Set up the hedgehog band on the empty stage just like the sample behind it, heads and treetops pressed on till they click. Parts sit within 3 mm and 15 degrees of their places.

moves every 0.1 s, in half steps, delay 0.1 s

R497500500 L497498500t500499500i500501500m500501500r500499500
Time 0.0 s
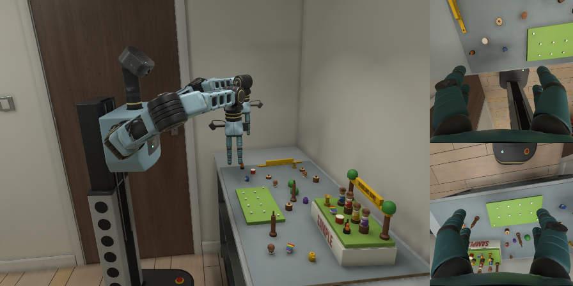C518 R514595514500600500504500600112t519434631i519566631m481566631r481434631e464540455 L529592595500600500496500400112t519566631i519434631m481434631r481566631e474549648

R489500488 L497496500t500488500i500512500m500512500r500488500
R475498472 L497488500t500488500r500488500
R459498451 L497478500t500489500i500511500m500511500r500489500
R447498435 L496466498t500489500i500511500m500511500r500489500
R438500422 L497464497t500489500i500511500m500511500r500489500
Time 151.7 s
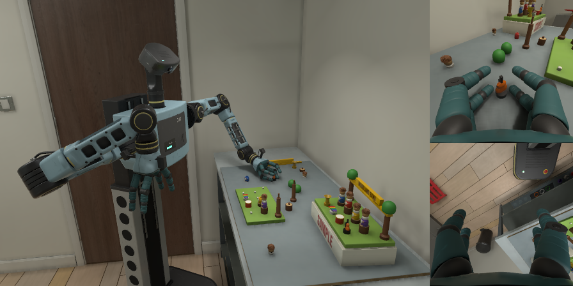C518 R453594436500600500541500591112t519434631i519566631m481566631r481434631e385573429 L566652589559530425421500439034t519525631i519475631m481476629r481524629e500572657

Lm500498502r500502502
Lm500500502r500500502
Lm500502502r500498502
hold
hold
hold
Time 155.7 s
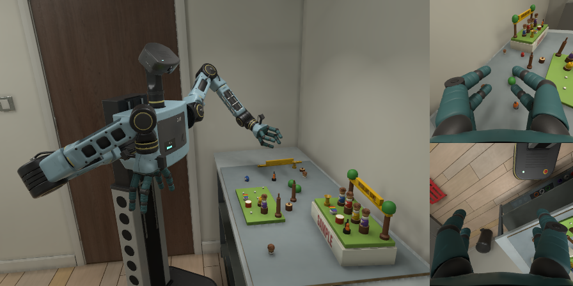C518 R453594436500600500541500591112t519434631i519566631m481566631r481434631e385573429 L570612597564541436424523439034t519525631i519475631m481475631r481525631e486535652

L561534502564502491500
L557528497568506495500e520584531
L550520496569510499500e528594526
L539510492570516507500e532594520
L523496498567520515500e541590506
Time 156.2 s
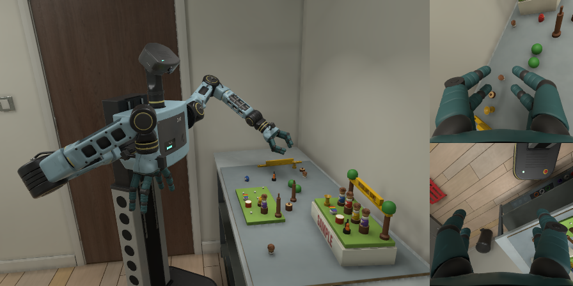C518 R453594436500600500541500591112t519434631i519566631m481566631r481434631e385573429 L583620597565564458424552461034t519525631i519475631m481475631r481525631e490553658

L503486519559512527500e535574500
L480474556545492541500e515548502
L457468593531468550500e497526506
L436466611518452553500e485516508
L421466609510446553500e475516511
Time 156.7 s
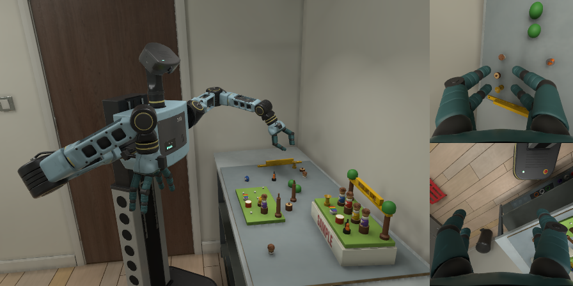C518 R453595436500600500541500591112t519434631i519566631m481566631r481434631e385573429 L581617608545588486412541476034t519525631i519475631m481475631r481525631e492563660

L414468596506448551500e477518510
L415470579503456548500e477518510
L419474562502462544500e487520506
L425476548501470537500e487522506
L436480536500476533500e490516504
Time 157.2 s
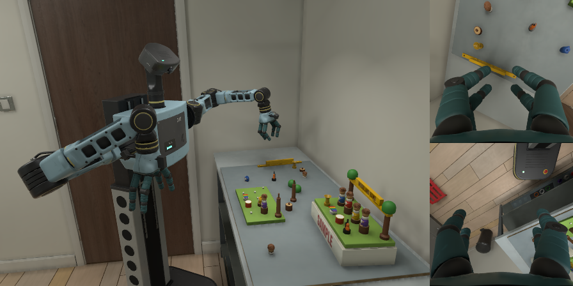C518 R453594436500600500541500591112t519434631i519566631m481566631r481434631e385573429 L563610626515599500416512447034t519525631i519475631m481475631r481525631e487567662

L449484527499482525500e494512503
L465490518500488518500e499508501
hold
L490498504500498506500
hold
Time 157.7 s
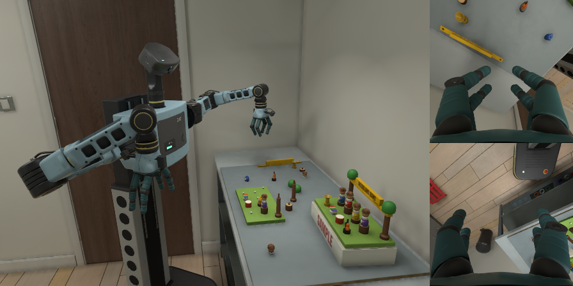C518 R453594436500600500541500591112t519434631i519566631m481566631r481434631e385573429 L554608631501600500421501439034t519525631i519475631m481475631r481525631e486568662

hold
hold
L502508487
L507520472
L516540446
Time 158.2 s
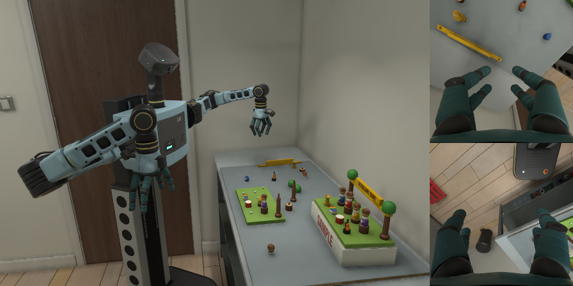C518 R453594436500600500541500591112t519434631i519566631m481566631r481434631e385573429 L555609629500600500421500439034t519525631i519475631m481475631r481525631e487568662

L524558422
L531574400
L533584387
L535590380
L536590379
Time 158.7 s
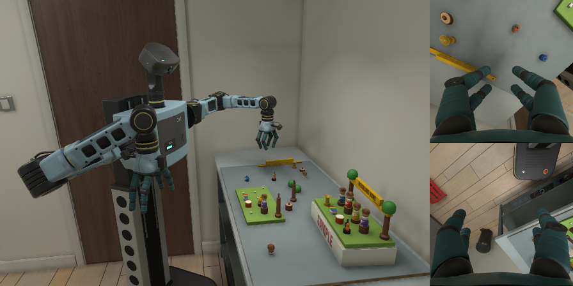C518 R453594436500600500541500591112t519434631i519566631m481566631r481434631e385573429 L561623611499600501421500439034t519525631i519475631m481475631r481525631e498569658

L533586384
L530578395
L521560419
L514540444
L509522471
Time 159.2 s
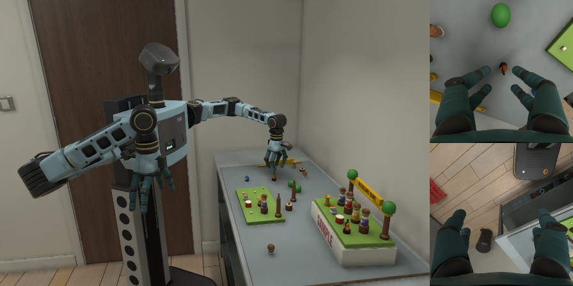C518 R453595436500600500541500591112t519434631i519566631m481566631r481434631e385573429 L567640589499600500421499439034t519525631i519475631m481475631r481525631e515574645

hold
L500502497
hold
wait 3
L499492501500502500500
L497484503500506500500
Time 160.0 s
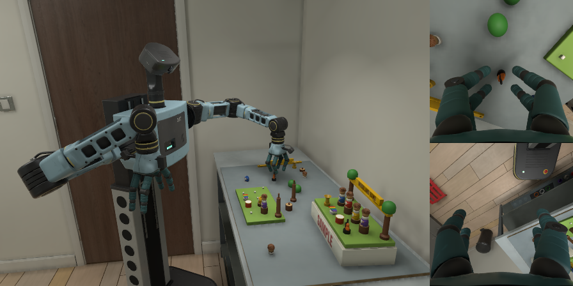C518 R453595436500600500541500591112t519434631i519566631m481566631r481434631e385573429 L568642586500600500421500439034t519525631i519475631m481475631r481525631e518576643

L500478506500522500500
L499478511500542500500
L501486516500568500500
L500498518500590500500
L503508519500604500500e497492506
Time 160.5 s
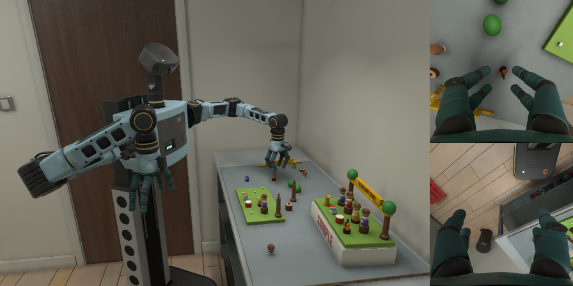C518 R453595436500600500541500591112t519434631i519566631m481566631r481434631e385573429 L568638588500600500409500458034t519525631i519475631m481475631r481525631e517575644

L503512519500610500500
L503512516500612500500
L504514513500614500500
L501516510500614500500
L501520507500610500500
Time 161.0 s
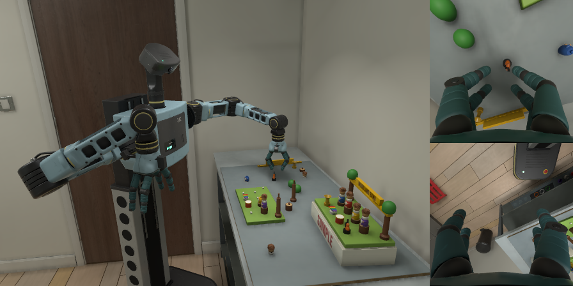C518 R453594436500600500541500591112t519434631i519566631m481566631r481434631e385573429 L569641592500600500411500545034t519525631i519475631m481475631r481525631e516575645

L498532504500594500500
L499544501500574500500
L499554501500548497500
L497556503499528499500
L497546503
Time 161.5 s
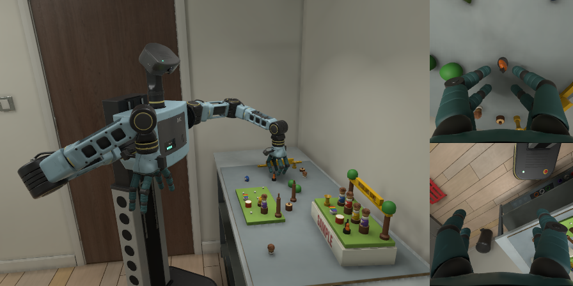C518 R453594436500600500541500591112t519434631i519566631m481566631r481434631e385574429 L570650592500600500450500587034t519525631i519475631m481475631r481525631e516577644

L497534503500504500500
L497518500
hold
hold
hold
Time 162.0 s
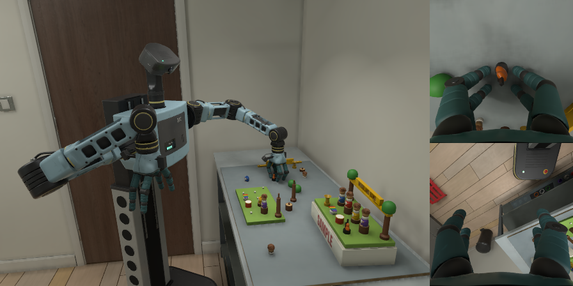C518 R453594436500600500541500591112t519434631i519566631m481566631r481434631e385574429 L569655592500600500453500588034t519525631i519475631m481475631r481525631e517578643

hold
L499500501
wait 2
Lt500488500i500511500m500512500r500488500
Li500512500
L500502500t500492500i500508500m500509500r500490500
Lt500496498i500507497m500507497r500491497
Lt500491495i500516493m500512494r500486494
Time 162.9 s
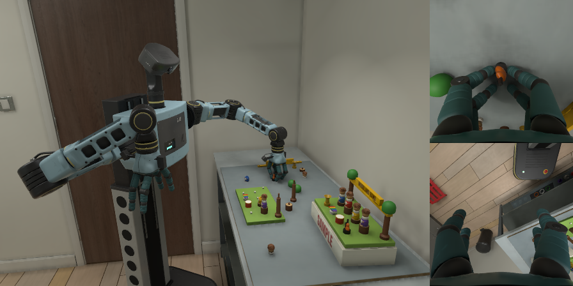C518 R453594436500600500541500591112t519434631i519566631m481566631r481434631e385573429 L569655592500600500453500588019t519516632i519482632m481485631r481518632e517578643

Lt500485493i500523489m500519490r500479490
Lt500486494i500521491m500515493
Lt500485494i500522490r500489494
Li500522491r500489495
hold
hold
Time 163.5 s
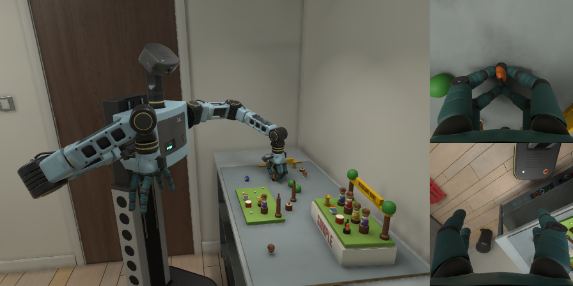C518 R453594436500600500541500591112t519434631i519566631m481566631r481434631e385573429 L569655592500600500453500588016t519516630i519484630m481495627r481506627e517578643

L499492501
L499484501
L499472501
L497466500
L497474500
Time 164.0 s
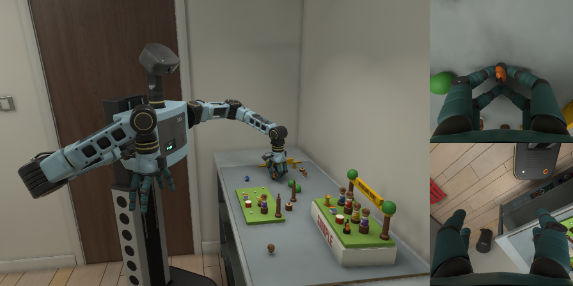C518 R453594436500600500541500591112t519434631i519566631m481566631r481434631e385574429 L569653592500600500453500588016t519515630i519483631m481495627r481506627e517578644

hold
hold
hold
L499512501
L499524501
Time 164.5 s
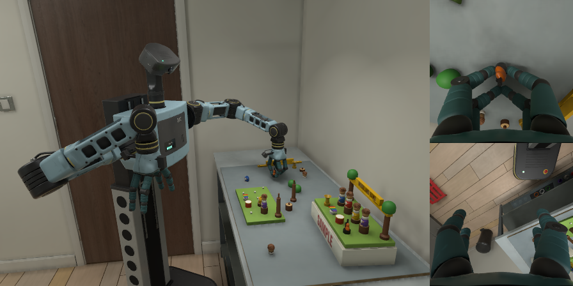C518 R453594436500600500541500591112t519434631i519566631m481566631r481434631e385573429 L569651592500600500453500588016t519515630i519483631m481495627r481506627e516577644

L499528501
L499524501
L499514501
L499508501t500486495i500523489m500510495
hold
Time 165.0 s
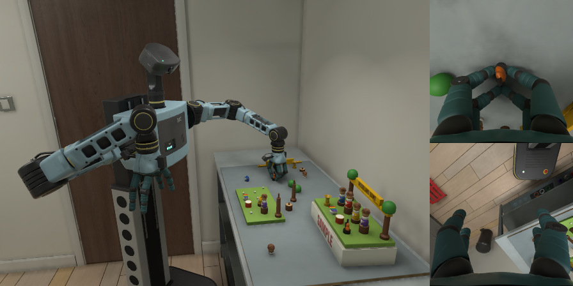C518 R453594436500600500541500591112t519434631i519566631m481566631r481434631e385574429 L569655592500600500453500588016t519515630i519483631m481495627r481506627e517578643

hold
L497500500
hold
hold
Lt500493498i500512496m500505498r500495498
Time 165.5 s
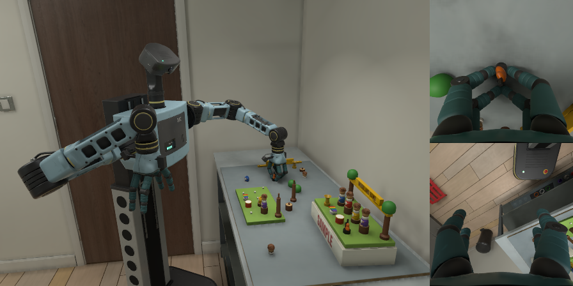C518 R453594436500600500541500591112t519434631i519566631m481566631r481434631e385574429 L569655592500600500453500588016t519516631i519484631m481495627r481506627e517578643

Lt500499500i500499500m500499500r500499500
Lt500502500i500498500m500498500r500502500
Lt500504500i500496500m500496500r500504500
hold
hold
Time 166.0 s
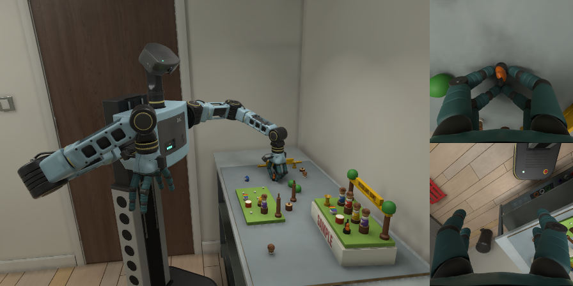C518 R453595436500600500541500591112t519434631i519566631m481566631r481434631e385573429 L569655592500600500453500588023t519519631i519480631m481491627r481510628e517578643

Lt500502500i500498500
Li500498500
Lt500502500i500498500
Li500498500
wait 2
Lt500494501i500509501m500497504r500502504
L499500501t500491501
Lt500495500i500505500m500498503r500501502
Li500502499m500498501
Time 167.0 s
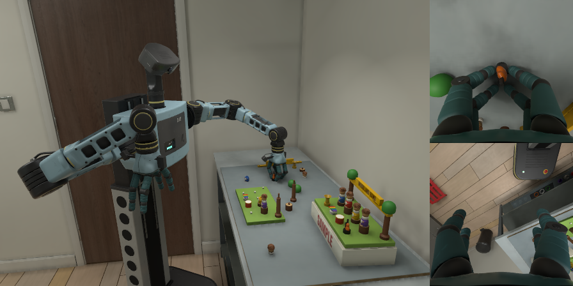C518 R453594436500600500541500591112t519434631i519566631m481566631r481434631e385573429 L569655592500600500453500588019t519518632i519483632m481487630r481512631e517578643

Lt500495497i500507497m500504498r500495498
Lt500491497i500512496m500509496r500490496
Lt500490496i500514494m500511495r500489495
Li500514495
hold
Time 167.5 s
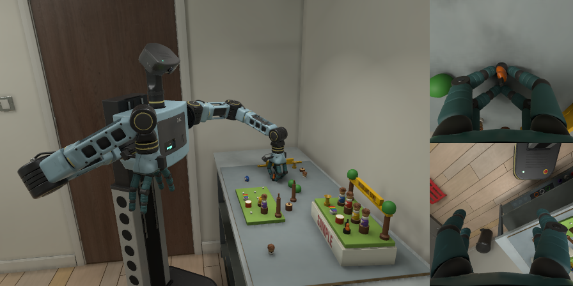C518 R453595436500600500541500591112t519434631i519566631m481566631r481434631e385573429 L569655592500600500453500589017t519517631i519484631m481493628r481505628e517578643

Lt500491497
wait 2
L499498501
L499494501
L499488501
L499486501
hold
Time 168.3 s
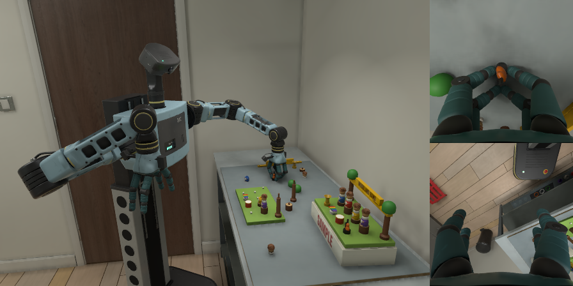C518 R453594436500600500541500591112t519434631i519566631m481566631r481434631e385574429 L569654592500600500453500588017t519516631i519484631m481493628r481505628e517578644

hold
L500496500
hold
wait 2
L497496500
L497492500
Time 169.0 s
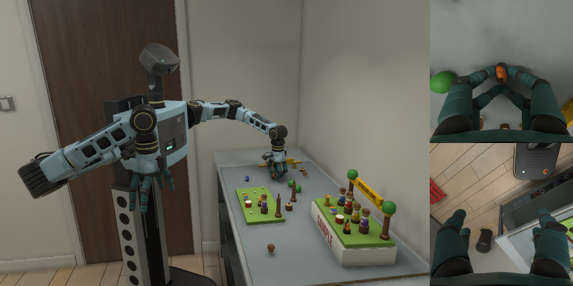C518 R453594436500600500541500591112t519434631i519566631m481566631r481434631e385574429 L569653592500600500453500588017t519516631i519484631m481493628r481505628e517578644

L499488501
L499488501
L499488501
L499490501
hold
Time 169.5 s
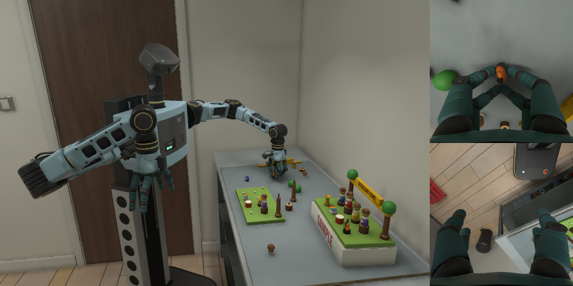C518 R453594436500600500541500591112t519434631i519566631m481566631r481434631e385574429 L569651592500600500453500588017t519516631i519484631m481493628r481505628e516577644

L497496500
hold
hold
hold
L499490501
L497480497500504500500
